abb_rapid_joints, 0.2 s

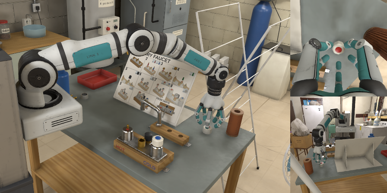R joints 17 69 49 0 62 96, 749 -210 906, 0 0 -100, -38 -92 0, 58, tips 0 -37 147, 35 -11 147, 22 30 147, -22 30 146, -35 -11 147. Torso joints 756. Base. Camera -242 -914 1609, 58 68 -45, 78 -62 6
MoveAbsJ [17.0,68.9,49.1,-0.2,61.9,95.7], vmax, fine, tool0;
g_MoveTo 57.9;
Set_thumb [0.0,-36.7,146.7];
Set_index [35.0,-11.2,146.6];
Set_middle [21.9,29.9,146.8];
Set_ring [-21.8,30.0,146.3];
Set_little [-35.0,-11.4,146.9];
Set_torso [756.1];
Set_base [0.0,0.0,0.0];

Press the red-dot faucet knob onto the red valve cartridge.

MoveAbsJ [16.9,71.2,47.9,-0.2,60.6,95.9], vmax, fine, tool0;
g_MoveTo 57.6;
Set_thumb [0.0,-37.3,146.2];
Set_index [35.1,-11.1,145.8];
Set_middle [21.9,29.8,146.8];
Set_ring [-21.8,30.4,147.1];
Set_little [-34.9,-11.5,147.0];
Set_base [-0.2,-0.3,0.0];
